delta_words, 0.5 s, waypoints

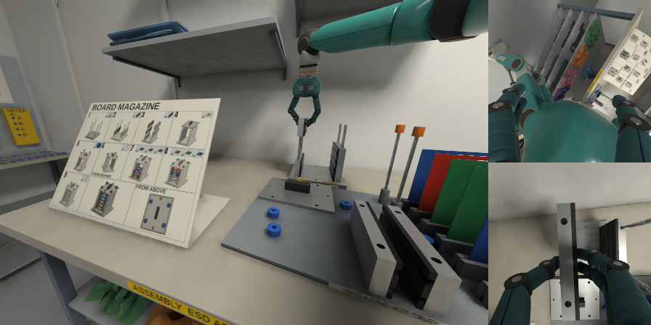R 221 20 621, 11 96 25, 92 -1 -38, 17, tips 0 -19 145, 12 15 146, -12 15 146. L -242 144 -363, 21 58 79, -25 -75 62, 126, tips 0 75 145, 12 -74 147, -12 -74 147. Base. Head -46 16. Camera 229, 0 28 96, 100 0 0

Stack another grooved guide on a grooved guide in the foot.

R left 1 down 74 tipaway 0 close 15t500533482i500474487m500474487 L right 0 B500500500
